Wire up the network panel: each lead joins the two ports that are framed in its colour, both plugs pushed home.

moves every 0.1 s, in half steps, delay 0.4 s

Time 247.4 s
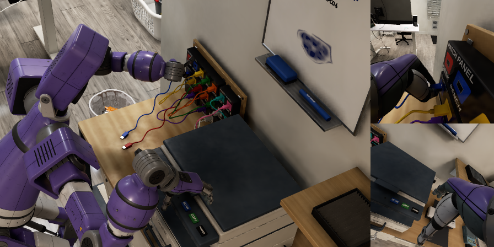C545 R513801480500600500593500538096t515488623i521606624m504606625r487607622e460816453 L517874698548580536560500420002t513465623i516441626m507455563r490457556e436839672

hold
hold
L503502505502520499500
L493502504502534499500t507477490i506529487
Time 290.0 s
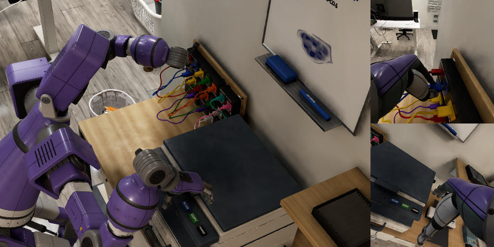C545 R513801481500600500593500538096t515488623i521606624m504606625r487607622e459816452 L520854687551581529559491420003t511467625i516442626m507455562r490456556e440820672

L516500500498490501500t506471488i504532484
L514500501498488501500t507468485i507535481
L516500500500490500500t509465483i508538478
L517500502500494500500
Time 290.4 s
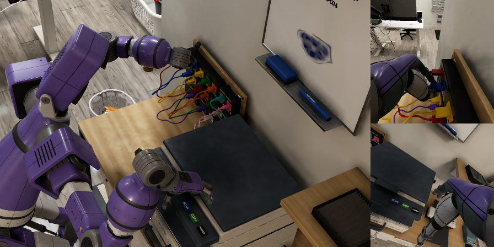C545 R513801481500600500593500538096t515488623i521606624m504606625r487607622e459816452 L521854687549581532564492424002t510466624i516442626m507455562r490457556e443820669

L518500504t510467485
L518502504t511468485
L517502502
hold
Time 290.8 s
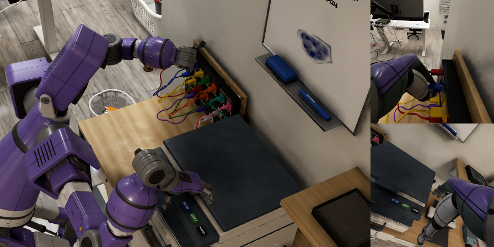C545 R513801481500600500593500538096t515488623i521606624m504606625r487607622e459816452 L522853687545582536570492429000t507463623i516441626m507455562r490457556e447819665

hold
Lt513469485i508539478
L511502499501504497500
L503502501503518496500
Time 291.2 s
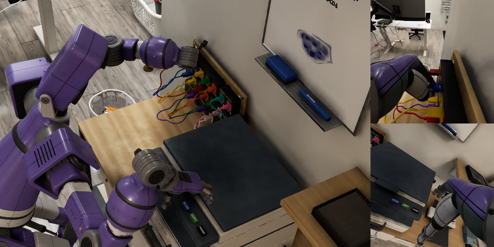C545 R513801481500600500593500538096t515488623i521606624m504606625r487607622e459816452 L523853688545582536571492430000t506463623i516441626m507455562r490457556e448819664

L496502505503530496500t510476491i506531486
L496502505501526497500t503491498i502511497
Lt498499499i500499500
Lt498499499i500498500
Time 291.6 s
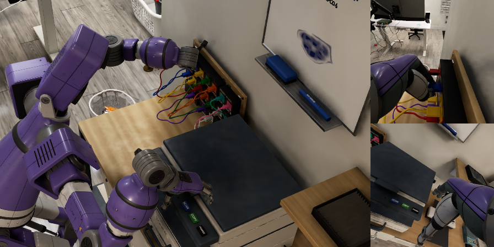C545 R513801480500600500593500538096t515488623i521606624m504606625r487607622e459816452 L523853688547581534568492427000t508463623i516440626m507455562r490457556e446820666

Lt498500499i499498500
Lt499501499i500498499
Lt501504499i500495499m500500502r500501502
Lt505508500i500494499r500501505
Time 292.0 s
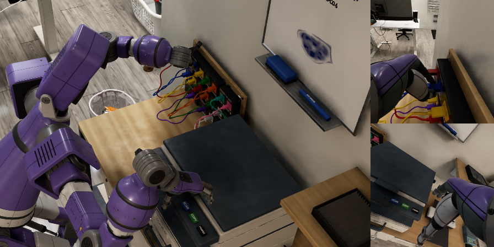C545 R513801481500600500593500538096t515488623i521606624m504606625r487607622e459816452 L523854688552581529559491420004t508466624i516439627m507455562r490457556e442820670

Lt506506502i499496500m500501507r500501505
Lt505503502i499500500m500503506r500501506
Lt503500501i500501500m500501506r500501505
Lm500499504r500501504
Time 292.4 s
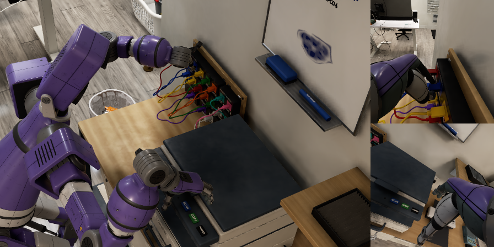C545 R513801481500600500593500538096t515488623i521606624m504606625r487607622e459816452 L523854688552581529559491420010t509470623i515434626m507455564r490458558e441820670

Lt501500500m500499504
Lt501500500
Li500501500
L497496499t501503500i500498500
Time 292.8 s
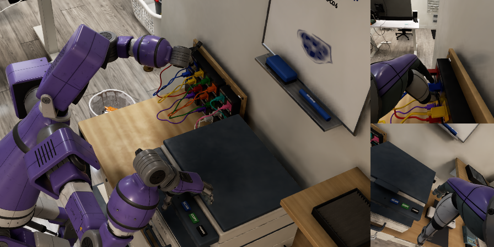C545 R513801481500600500593500538096t515488623i521606624m504606625r487607622e459816452 L523854688552581529559491420013t514473624i515433626m507457571r490459565e441820670

L485480492499508503500t501508500i500492500
L469462485497518506500t500510500i500490500e467476527
L456460481495534512500e445474541
L447472476494550519500e434482546
L444484476494558523500e425484547
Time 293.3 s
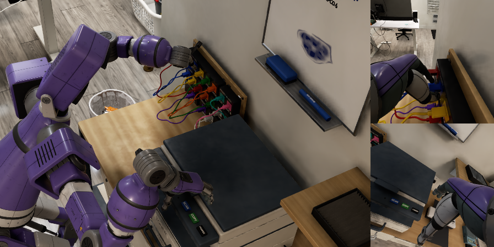C545 R513801481500600500593500538096t515488623i521606624m504606625r487607622e459816452 L522853688551581529559491419015t515475624i515432626m507456574r490460566e441820670

L447488476496560522500
L452488478499560523500
L455492479502558524500
L456490478503558523500
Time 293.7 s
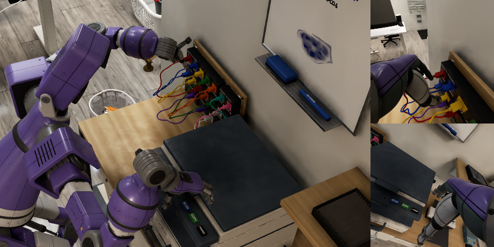C545 R513801481500600500593500538096t515488623i521606624m504606625r487607622e460816453 L513846683549586512535493406028t515483624i515423626m507456574r490460566e431816678

L456490478505560522500
L456492476509560520500
L456492476510560519500
L455492474512558518500e453490509
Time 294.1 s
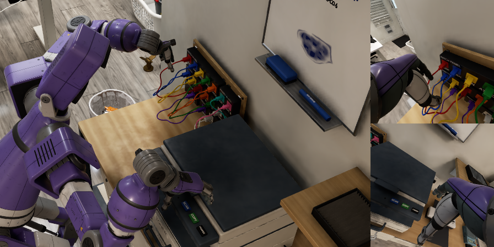C545 R513801481500600500593500538096t515488623i521606624m504606625r487607622e460816453 L502844677535594494494496400029t515483624i515423626m507456574r490460566e418814685

L452490474514560518500
L448490471516558517500
L446490470515554515500
L448492471515546510500
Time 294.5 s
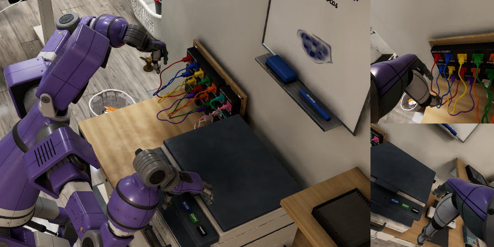C545 R513801481500600500593500538096t515488623i521606624m504606625r487607622e460816453 L491843671515598490449499414029t515483624i515423626m507456574r490460566e405813688

L455492474511536508500
L474496485505520504500
hold
hold
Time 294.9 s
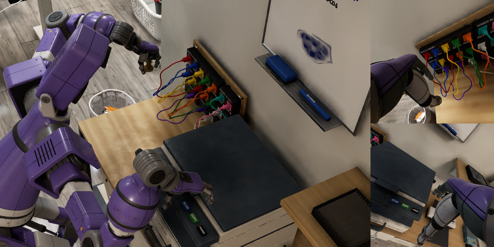C545 R513801481500600500593500538096t515488623i521606624m504606625r487607622e460816453 L481841666503600496423500437029t515483624i515423626m507456574r490460566e398812690

hold
hold
hold
hold
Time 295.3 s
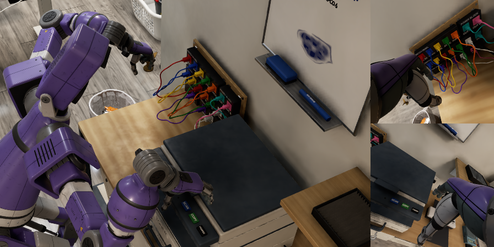C545 R513801481500600500593500538096t515488623i521606624m504606625r487607622e460816453 L476840663501600500415500447029t515483624i515423626m507456574r490460566e393812690

hold
hold
hold
hold
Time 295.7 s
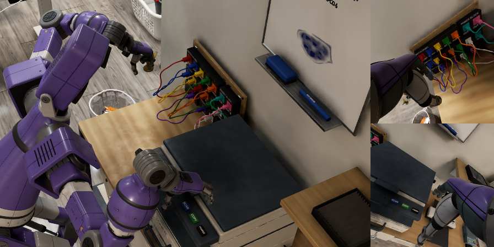C545 R513801481500600500593500538096t515488623i521606624m504606625r487607622e460816453 L476840663500600499415500447029t515483624i515423626m507456574r490460566e393812690

hold
hold
hold
hold
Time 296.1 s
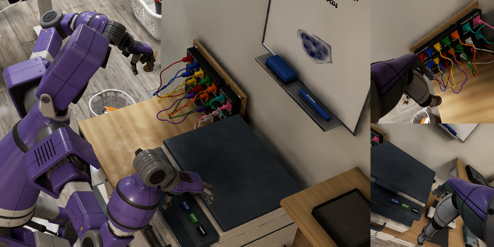C545 R513801481500600500593500538096t515488623i521606624m504606625r487607622e460816453 L476840663500600499415500447029t515483624i515423626m507456574r490460566e393812690

done
